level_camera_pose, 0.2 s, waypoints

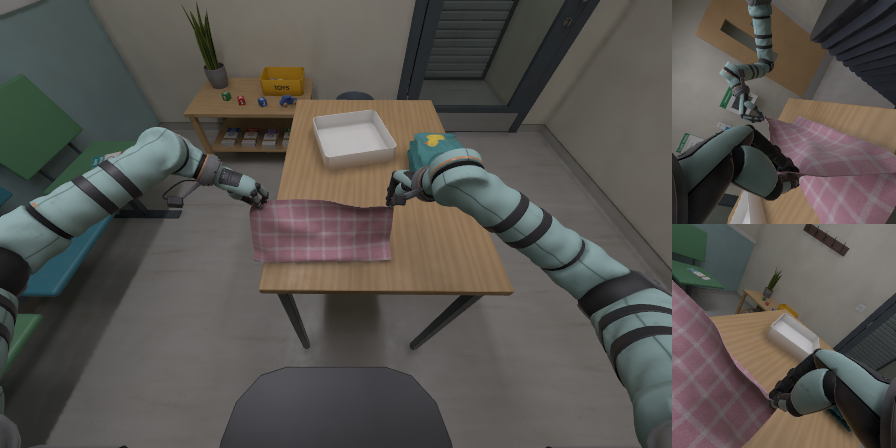R 126 432 389, -20 98 3, -14 -6 99, 0, tips 11 33 105, 18 37 104, 3 39 106. L -176 441 389, 24 95 20, -96 21 18, 0, tips 11 -30 104, 18 -36 103, 3 -37 105. Base. Head 0 48. Camera 1401, 0 80 60, 100 0 0
R531608347480598503486494599000t500500500i500500500m500500500 L456610347524595520404521518000t500500500i500500500m500500500 B500500500 E500500

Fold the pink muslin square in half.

R531612353481598501489497599000t507536479i497480488m502487492 L456615352522595522404519519000t503484494i499508496m502505498 B500501500
